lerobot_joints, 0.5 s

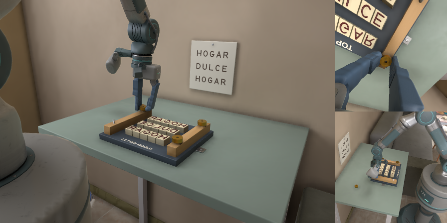R joints 39 35 110 7 37 -11, 441 -308 58, 3 7 -100, 54 84 7, 26. Torso joints 151. Base. Camera -348 -220 311, 92 -22 -32, -22 -97 2
{"j1.pos": 38.8, "j2.pos": 34.6, "j3.pos": 109.6, "j4.pos": 6.7, "j5.pos": 36.8, "j6.pos": -11.3, "grip.pos": 28, "t1.pos": 150.7, "forward.pos": 0.0, "left.pos": 0.0, "turn_left.pos": 0.0}

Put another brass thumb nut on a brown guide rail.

{"j1.pos": 39.2, "j2.pos": 34.4, "j3.pos": 110.2, "j4.pos": 8.0, "j5.pos": 34.6, "j6.pos": 13.3, "grip.pos": 15, "t1.pos": 150.7, "forward.pos": 0.0, "left.pos": -0.1, "turn_left.pos": 0.0}
